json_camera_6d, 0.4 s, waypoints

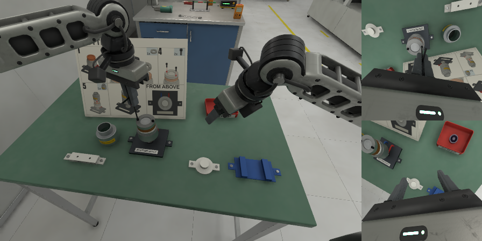R 113 -21 454, -23 36 91, 83 -41 37, 78. L -136 -57 471, 1 68 74, -87 -36 34, 3. Base. Head -12 47. Camera 500, 0 -68 -73
{"right": {"position": [0.113, -0.021, 0.454], "rotation": [-0.504, -0.840, 0.203, 0.833, -0.410, 0.371], "gripper": 0.078}, "left": {"position": [-0.136, -0.057, 0.471], "rotation": [-0.494, 0.645, -0.583, -0.869, -0.359, 0.340], "gripper": 0.003}, "base": [0.000, 0.000, 0.000], "head": [-0.208, 0.820]}

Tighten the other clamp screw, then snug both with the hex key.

{"right": {"position": [0.114, -0.020, 0.454], "rotation": [-0.504, -0.840, 0.203, 0.833, -0.410, 0.371], "gripper": 0.078}, "left": {"position": [-0.137, -0.059, 0.468], "rotation": [0.312, 0.705, -0.637, -0.950, 0.231, -0.209], "gripper": 0.000}, "base": [0.000, 0.000, 0.000], "head": [-0.208, 0.820]}
